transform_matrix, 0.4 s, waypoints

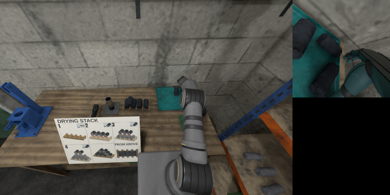R 624 -220 62, -21 -23 -95, 77 -64 -1, 81, tips 12 -18 99, 18 96 100, 3 97 101. Base. Head -3 50. Camera 17 154 761, 64 -3 -77, -5 -100 0
matrix: 0.600 0.772 -0.209 0.624 0.736 -0.636 -0.234 -0.220 -0.313 -0.013 -0.950 0.062; gripper: 0.081; thumb: 0.012 -0.018 0.099; index: 0.018 0.096 0.100; middle: 0.003 0.097 0.101
base: 0.000 0.000 0.000
head: -0.051 0.872

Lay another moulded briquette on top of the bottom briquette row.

matrix: 0.625 0.752 -0.211 0.624 0.711 -0.659 -0.243 -0.222 -0.322 0.002 -0.947 0.027; index: 0.018 0.097 0.100; middle: 0.003 0.097 0.100
head: -0.050 0.871
